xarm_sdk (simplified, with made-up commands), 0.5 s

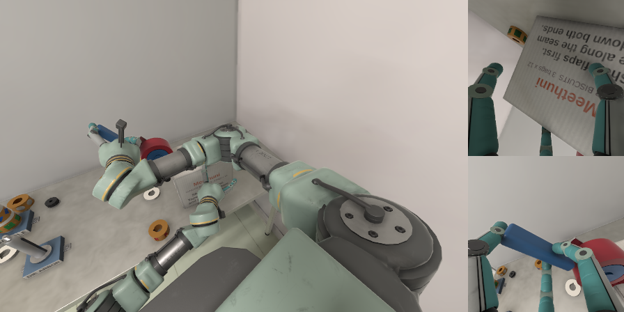R 635 -77 1146, 96 -20 -18, -26 -56 -78, 64, tips 0 -75 146, 9 16 147, -22 15 149. L 481 -298 922, 70 -63 -35, 17 62 -77, 142, tips 0 82 147, 71 -41 146, -71 -41 147. Base. Head -41 43. Camera 86 -54 1483, 54 -48 -69, -66 -75 0
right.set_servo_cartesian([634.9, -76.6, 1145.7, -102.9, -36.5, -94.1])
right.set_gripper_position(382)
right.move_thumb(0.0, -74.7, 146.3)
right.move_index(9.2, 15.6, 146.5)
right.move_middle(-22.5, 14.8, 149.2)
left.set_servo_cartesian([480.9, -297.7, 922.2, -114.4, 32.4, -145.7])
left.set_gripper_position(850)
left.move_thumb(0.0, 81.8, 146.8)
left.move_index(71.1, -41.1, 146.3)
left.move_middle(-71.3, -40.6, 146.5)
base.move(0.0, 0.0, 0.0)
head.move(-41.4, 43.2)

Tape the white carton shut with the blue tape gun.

right.set_servo_cartesian([637.3, -72.6, 1149.6, -103.1, -37.7, -94.3])
right.set_gripper_position(293)
right.move_thumb(-2.0, -58.4, 149.3)
right.move_index(-12.8, -3.5, 129.5)
right.move_middle(18.0, 5.9, 126.1)
left.set_servo_cartesian([481.9, -296.2, 913.0, -116.2, 31.0, -146.6])
left.set_gripper_position(795)
left.move_thumb(0.0, 81.9, 146.7)
left.move_index(71.1, -40.5, 146.0)
left.move_middle(-51.1, -19.3, 153.2)
base.move(0.0, -0.1, 0.0)
